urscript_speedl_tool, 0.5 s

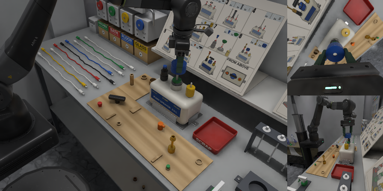R 139 500 773, 0 100 0, -8 0 -100, 57. Base. Camera 1510, 1 65 76, 100 -1 0

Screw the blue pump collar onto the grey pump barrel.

speedl(in_tool([0.000, 0.000, 0.089, 0.01, -0.01, 0.00]), a=5)
rq_move(137)
set_base([0.000, 0.000, 0.000])
